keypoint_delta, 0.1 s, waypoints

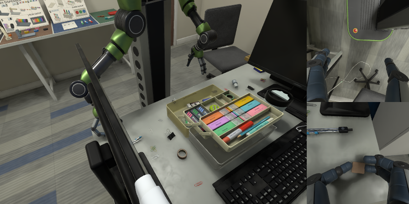R -235 571 415, 16 76 -63, -88 -18 -44, 23, tips 0 -20 128, 12 19 130, -12 21 130. L 258 595 974, 1 100 -6, -58 6 81, 126, tips 0 75 145, 12 -74 147, -12 -74 147. Base. Camera 1328, -4 68 73, 100 6 0

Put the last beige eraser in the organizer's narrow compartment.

R500496500496499498504501502t500501500i500500500m500499500 L500501500500500500500499500 B500500501
